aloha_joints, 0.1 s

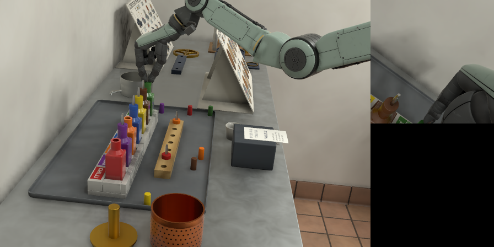R joints 35 56 53 22 -75 -33, 786 -376 159, 7 -1 -100, 100 -1 7, 0, tips 19 46 148, 22 66 151, 8 54 76, -14 52 68. Torso joints 679. Base. Camera 566 944 594, 7 -91 -40, -99 -10 6
[0.604, 0.985, 0.921, 0.385, -1.306, -0.583, 0.00, 0.019, 0.046, 0.148, 0.022, 0.066, 0.151, 0.008, 0.054, 0.076, -0.014, 0.052, 0.068, 0.679, 0.000, 0.000, 0.000]

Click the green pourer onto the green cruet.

[0.603, 0.988, 0.924, 0.381, -1.324, -0.578, 0.00, 0.019, 0.045, 0.148, 0.022, 0.065, 0.151, 0.008, 0.054, 0.076, -0.014, 0.051, 0.068, 0.678, 0.000, 0.000, 0.000]
